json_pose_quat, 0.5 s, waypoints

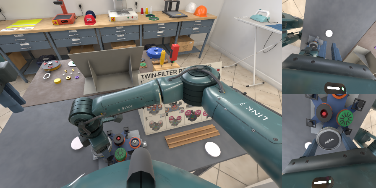R 304 150 103, -1 0 -100, -78 -63 0, 77. L 325 332 318, 0 0 -100, 91 42 0, 17. Base. Head 0 45. Camera 111 0 570, 71 0 -70, 0 -100 0
{"right": {"position": [0.304, 0.150, 0.103], "rotation": [0.001, -0.902, 0.431, 0.003], "gripper": 0.077}, "left": {"position": [0.325, 0.332, 0.318], "rotation": [0.000, 0.540, 0.842, 0.002], "gripper": 0.017}, "base": [0.000, 0.000, 0.000], "head": [0.000, 0.780]}

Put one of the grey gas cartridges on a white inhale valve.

{"right": {"position": [0.305, 0.150, 0.102], "rotation": [0.000, -0.511, 0.859, 0.006], "gripper": 0.071}}
